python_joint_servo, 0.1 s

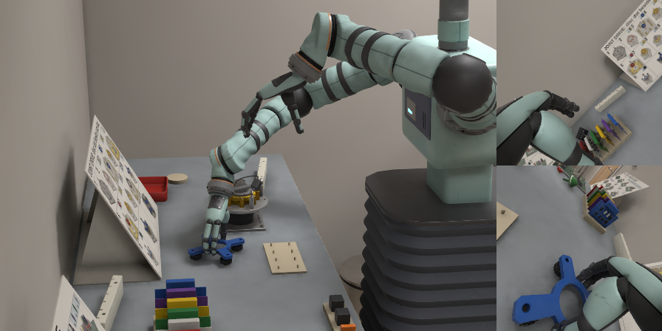R joints 57 37 -70 76 93 -44 -13, 520 -73 28, 1 1 -100, 43 90 1, 61, tips 13 2 105, 18 75 105, 3 76 105. L joints 100 88 -70 126 110 -91 91, 437 240 404, 0 0 -100, -100 0 0, 81, tips 13 10 103, 18 -89 104, 3 -90 105. Torso joints 306. Base. Camera 646 1688 859, -11 -94 -34, -99 11 0
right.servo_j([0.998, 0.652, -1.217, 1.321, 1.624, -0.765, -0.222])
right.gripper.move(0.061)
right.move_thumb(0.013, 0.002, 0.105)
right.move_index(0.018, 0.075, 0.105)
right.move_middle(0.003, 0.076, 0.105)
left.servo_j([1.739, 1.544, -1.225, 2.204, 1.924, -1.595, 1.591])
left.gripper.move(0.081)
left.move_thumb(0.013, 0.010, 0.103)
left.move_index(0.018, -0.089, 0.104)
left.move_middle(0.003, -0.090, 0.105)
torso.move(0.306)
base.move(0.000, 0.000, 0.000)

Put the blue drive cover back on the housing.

right.servo_j([1.022, 0.681, -1.215, 1.372, 1.624, -0.790, -0.170])
right.gripper.move(0.046)
right.move_thumb(0.013, 0.014, 0.105)
right.move_index(0.018, 0.067, 0.106)
right.move_middle(0.003, 0.070, 0.105)
